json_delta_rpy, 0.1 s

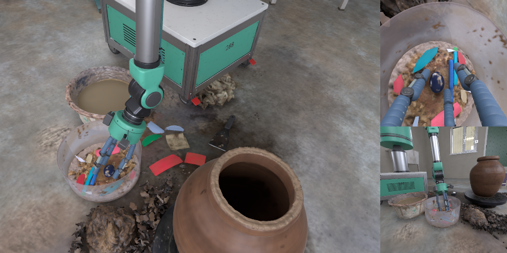R 305 -668 48, -5 -55 -83, -8 -83 56, 61. Camera 793 -916 855, -39 54 -74, 73 67 10

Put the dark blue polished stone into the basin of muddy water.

{"arm": {"position": {"x": 0.1, "y": -0.3, "z": -1.7}, "grip": 0.39}}
